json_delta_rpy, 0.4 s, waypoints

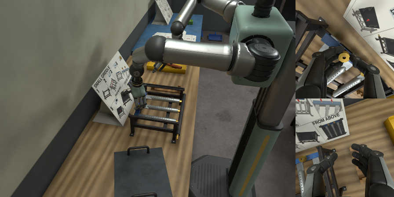R 524 -247 191, 52 -7 -85, -22 -97 -5, 37, tips 0 -28 145, 23 26 147, 0 27 147, -23 26 147. L 569 45 112, 0 0 -100, 62 -78 0, 24, tips 0 20 145, 23 -10 144, 0 -21 147, -23 -11 144. Base. Camera 286 985 933, 18 -76 -62, -97 -23 -1

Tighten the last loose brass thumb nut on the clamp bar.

{"right": {"position": {"x": -7.6, "y": -1.6, "z": 1.7}, "rotation": {"roll": -4.4, "pitch": -4.3, "yaw": 12.7}, "thumb": {"thumb_x": 0.0, "thumb_y": 0.1, "thumb_z": 0.1}, "index": {"index_x": 0.0, "index_y": -0.6, "index_z": -0.5}, "middle": {"middle_x": 0.0, "middle_y": -0.3, "middle_z": -0.1}, "ring": {"ring_x": 0.0, "ring_y": -0.1, "ring_z": 0.2}}, "left": {"position": {"x": -2.7, "y": 0.5, "z": -0.8}, "rotation": {"roll": 0.0, "pitch": 0.5, "yaw": -52.3}, "grip": 0.07, "thumb": {"thumb_x": 0.0, "thumb_y": -11.1, "thumb_z": -4.0}, "index": {"index_x": 0.0, "index_y": -1.6, "index_z": 0.9}, "middle": {"middle_x": 0.0, "middle_y": 12.0, "middle_z": -4.0}, "ring": {"ring_x": 0.0, "ring_y": -0.6, "ring_z": 0.1}}, "base": {"forward": 0.1, "left": 0.2, "turn_left": 0.0}}
